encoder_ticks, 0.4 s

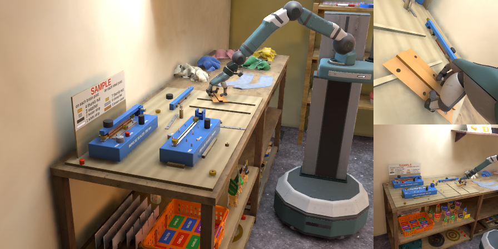R joints 66 54 84 5 -1, 350 -608 16, -1 0 -100, 42 -91 0, 19, tips 17 23 107, 17 71 107, 6 43 74. Torso joints 642. Base. Camera 2407 -93 701, -88 -29 -37, -32 95 1
2796,2664,3004,2106,2037,19,17,23,107,17,71,107,6,43,74,642,0,0,2048

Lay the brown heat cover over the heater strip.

2796,2666,3004,2104,2037,13,17,28,107,17,67,108,6,43,75,642,0,0,2048
